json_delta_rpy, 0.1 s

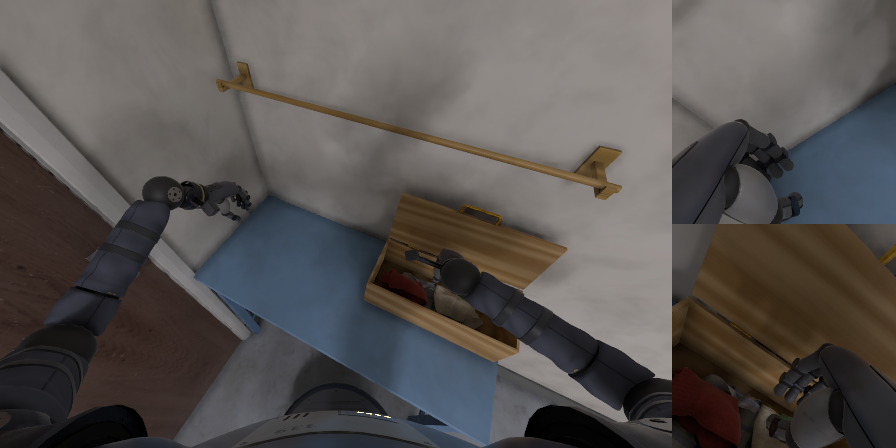R 458 -288 172, 1 -1 -100, 88 -48 1, 21, tips 15 30 124, 21 65 125, 4 66 125, -13 65 122, -28 67 109. L 604 273 278, 8 -14 -99, -88 45 -14, 24, tips 15 -27 124, 21 -66 125, 4 -66 126, -13 -66 122, -28 -69 109. Base. Head 0 52. Camera 125 0 836, 61 0 -79, 0 -100 0

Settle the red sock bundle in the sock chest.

{"right": {"position": {"x": 3.7, "y": 7.3, "z": -6.9}, "rotation": {"roll": 0.5, "pitch": 0.5, "yaw": 0.3}, "thumb": {"thumb_x": 0.1, "thumb_y": -1.5, "thumb_z": 0.8}}}
